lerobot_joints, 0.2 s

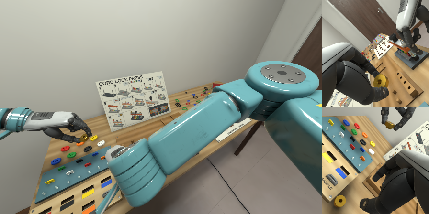R joints 117 0 -100 123 56 -71 93, 356 122 137, 4 4 -100, 75 65 6, 27, tips 15 18 124, 16 76 125, 6 44 74. L joints 120 89 -104 120 134 -48 -51, 439 264 202, 15 -34 -93, -38 85 -37, 12, tips 15 -27 124, 16 -64 125, 7 -44 63. Torso joints 208. Base. Head 0 35. Camera 199 0 497, 81 0 -58, 0 -100 0
{"right_j1.pos": 117.5, "right_j2.pos": -0.1, "right_j3.pos": -99.5, "right_j4.pos": 122.7, "right_j5.pos": 55.6, "right_j6.pos": -71.1, "right_j7.pos": 92.7, "right_grip.pos": 28, "right_thumb_x.pos": 15.1, "right_thumb_y.pos": 17.9, "right_thumb_z.pos": 124.3, "right_index_x.pos": 15.6, "right_index_y.pos": 75.5, "right_index_z.pos": 125.2, "right_middle_x.pos": 6.2, "right_middle_y.pos": 43.5, "right_middle_z.pos": 73.8, "left_j1.pos": 120.0, "left_j2.pos": 89.2, "left_j3.pos": -103.6, "left_j4.pos": 120.0, "left_j5.pos": 133.8, "left_j6.pos": -47.9, "left_j7.pos": -50.8, "left_grip.pos": 13, "left_thumb_x.pos": 15.4, "left_thumb_y.pos": -26.7, "left_thumb_z.pos": 124.1, "left_index_x.pos": 15.5, "left_index_y.pos": -63.6, "left_index_z.pos": 125.3, "left_middle_x.pos": 6.6, "left_middle_y.pos": -44.1, "left_middle_z.pos": 62.7, "t1.pos": 207.9, "forward.pos": 0.0, "left.pos": 0.0, "turn_left.pos": 0.0, "pan.pos": -0.1, "tilt.pos": 35.5}

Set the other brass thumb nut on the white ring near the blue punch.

{"right_j1.pos": 106.8, "right_j2.pos": -4.0, "right_j3.pos": -101.8, "right_j4.pos": 119.0, "right_j5.pos": 48.7, "right_j6.pos": -76.7, "right_j7.pos": 94.1, "right_grip.pos": 28, "right_thumb_x.pos": 15.3, "right_thumb_y.pos": 17.6, "right_thumb_z.pos": 124.3, "right_index_x.pos": 15.6, "right_index_y.pos": 75.7, "right_index_z.pos": 125.2, "right_middle_x.pos": 6.2, "right_middle_y.pos": 43.9, "right_middle_z.pos": 73.5, "left_j1.pos": 120.1, "left_j2.pos": 89.3, "left_j3.pos": -103.5, "left_j4.pos": 120.0, "left_j5.pos": 133.8, "left_j6.pos": -48.0, "left_j7.pos": -50.7, "left_grip.pos": 0, "left_thumb_x.pos": 16.9, "left_thumb_y.pos": -44.6, "left_thumb_z.pos": 118.9, "left_index_x.pos": 17.9, "left_index_y.pos": -45.9, "left_index_z.pos": 119.4, "left_middle_x.pos": 6.6, "left_middle_y.pos": -44.2, "left_middle_z.pos": 62.6, "t1.pos": 207.5, "forward.pos": 0.0, "left.pos": -0.2, "turn_left.pos": 0.0, "pan.pos": -0.1, "tilt.pos": 35.7}
